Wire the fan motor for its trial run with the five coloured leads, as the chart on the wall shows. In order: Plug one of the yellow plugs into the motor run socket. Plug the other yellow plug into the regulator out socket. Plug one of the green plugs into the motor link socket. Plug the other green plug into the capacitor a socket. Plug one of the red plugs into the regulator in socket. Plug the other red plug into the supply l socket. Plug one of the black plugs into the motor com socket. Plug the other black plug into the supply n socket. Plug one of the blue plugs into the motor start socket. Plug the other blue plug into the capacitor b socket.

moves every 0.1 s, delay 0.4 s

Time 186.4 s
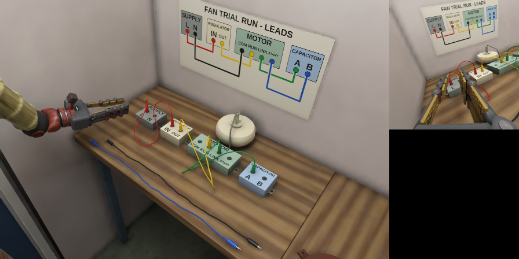C541 R437652462584519551544531416030e380554361

R542482442524532522500
R544487441523533519500
R545492441523534517500
R545496442523536516500
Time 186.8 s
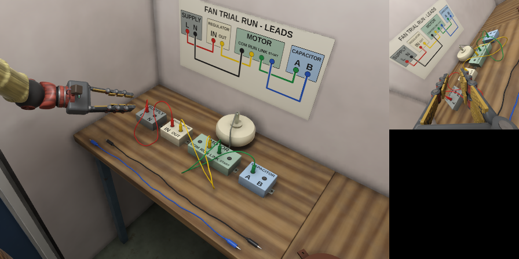C541 R448639446587536534503564423030e384540350

R546499442523537515500
R546502443522538513500
R546505445521538511500
R545508448521539510500
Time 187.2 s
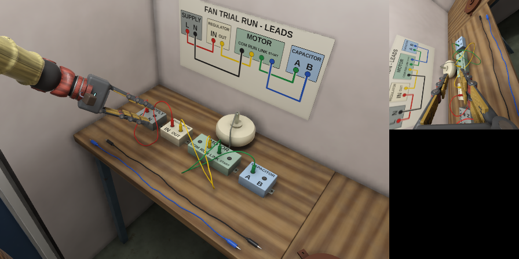C541 R468634420582556508450578463030e393528336

R544511450521539509500
R544513452520539508500
R543516455519539507500
R542518458519540506500
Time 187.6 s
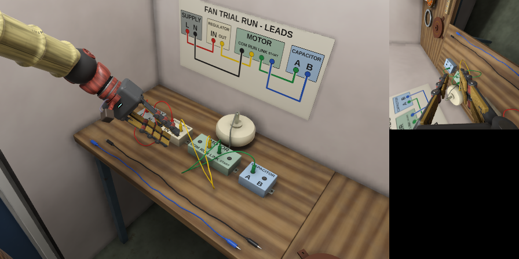C541 R487635398569572487431570519030e403525331

R541521461519540505500
R540523464518540504500
R539527467518540505500
R537530471518540505500
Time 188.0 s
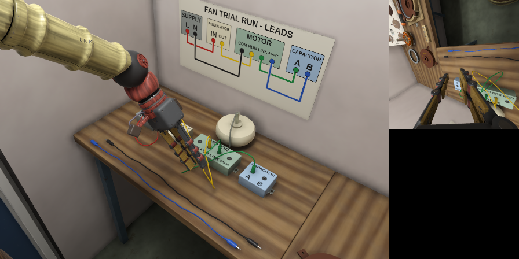C541 R505641380548584477450548572030e416527330

R534532474517540504500
R530535479516539504500
R525537484515536505500
R520535489513531504500
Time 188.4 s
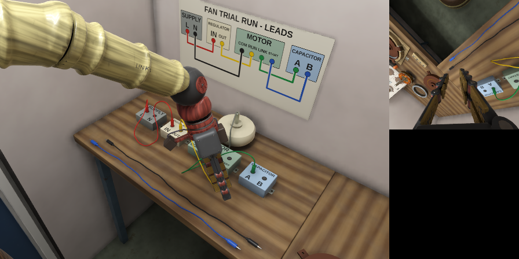C541 R522651366526594478498523597030e434534328

R513530493510523503500
R506522497506514501500
R502513499503506500500
R499507500
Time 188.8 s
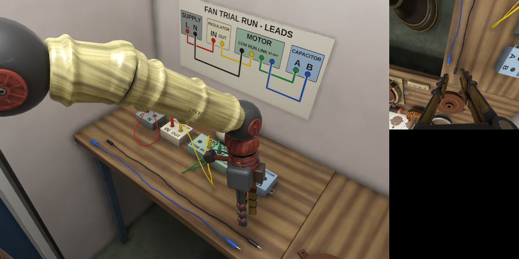C541 R535665358509599489549505587030e450545325

hold
Re499508500
hold
R499500500
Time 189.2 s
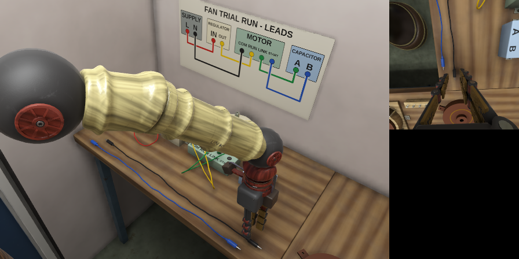C541 R538673357505600496564500577030e453550324

hold
hold
hold
hold
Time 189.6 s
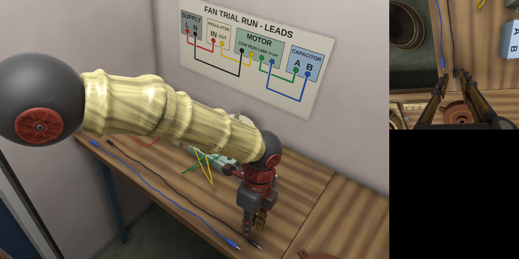C541 R538674357505600496564500577030e453550323

R498500500
hold
R499500500
hold
R499501500500500500492
R499506500
R499511500
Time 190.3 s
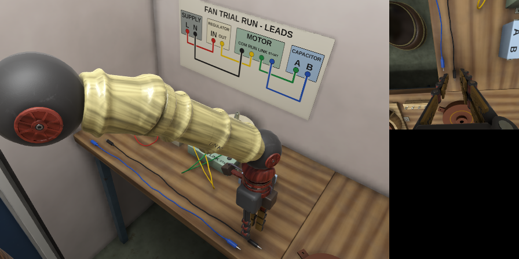C541 R537674357506600496564500577030e453550324

R499518500
R500522500500499500500
R499523499
R500519499
R500512499
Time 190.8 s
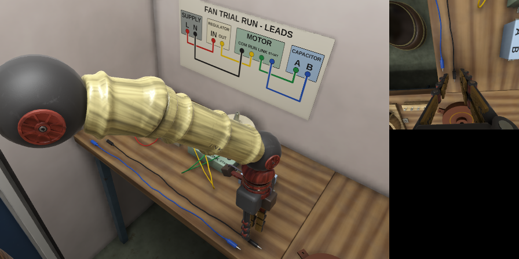C541 R538676357505600496564500577030e454552324

R500506499
R499503499
hold
hold
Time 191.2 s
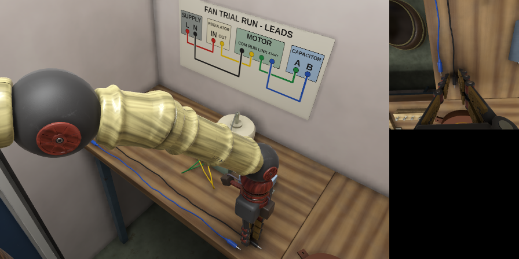C541 R538686357505600495563500578022e456558325

R499502500499500500478
hold
hold
hold
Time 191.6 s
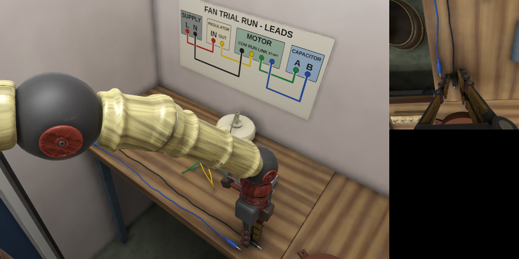C541 R538686357505600496563500578022e456558325

hold
hold
R498502499
Re498505499
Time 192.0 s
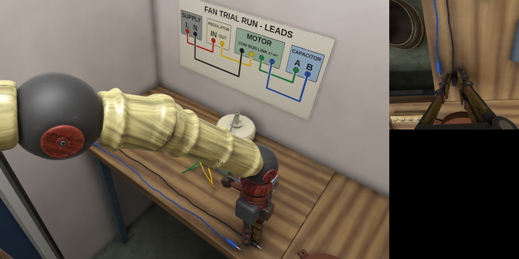C541 R538686357505600495563500578011e456558325

hold
hold
R498499499
R498495500501500500500
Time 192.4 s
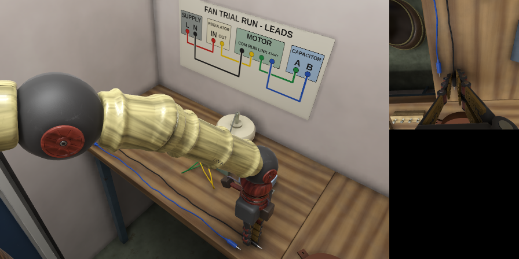C541 R538686357505600495563500578010e456558325

R499484506503499497500
R498473513506498495500
R496461523511497491500
R493454532517496489500
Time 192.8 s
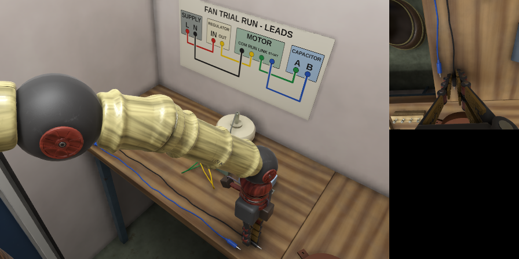C541 R538686357505600495563501578010e456558325

R489453539523495487500
R487457542527495488500
R487465540529497491500
R488470538530498494500
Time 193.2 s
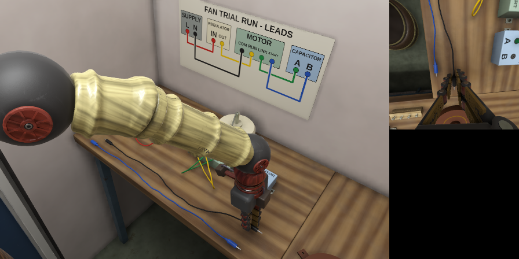C541 R536671366517598511559481579010e446546322

R488476535530499497500
R487479534529500499500e486518489
R487481534529501501500
R486482537531503503500
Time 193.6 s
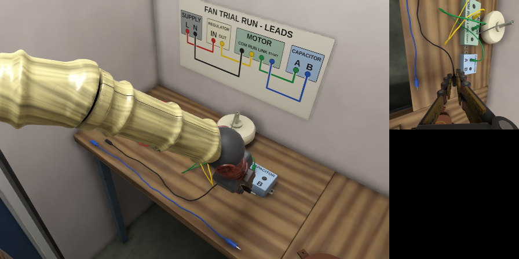C541 R531656383528584547551445567010e432541314

R485484540534505506500
R483486542534507508500
R483487542533509511500
R482489543531510514500
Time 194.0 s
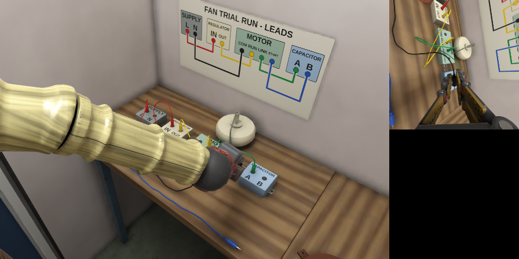C541 R525647397528559576553424539010e428546312

R482491544529510517500
R482494545525509520500
R482498545522506524500
R483503545518502528500
